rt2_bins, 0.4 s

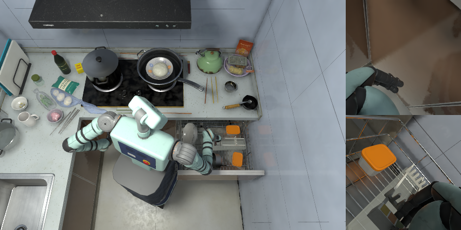R 408 -375 612, -2 4 -100, 49 -87 -5, 8, tips 12 27 104, 18 48 105, 3 47 106. L 96 347 638, 71 -46 -54, -2 -77 63, 81, tips 13 10 103, 18 -89 104, 3 -89 105. Base. Camera -290 -319 2390, 38 18 -91, 43 -90 0

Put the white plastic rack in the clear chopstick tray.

0 128 125 110 117 127 126 255 128 128 128 128 128 128 128 128 128 128 128 128 128 128 128 0 128 128 128 128 128 128 128 128 128 128 128 128
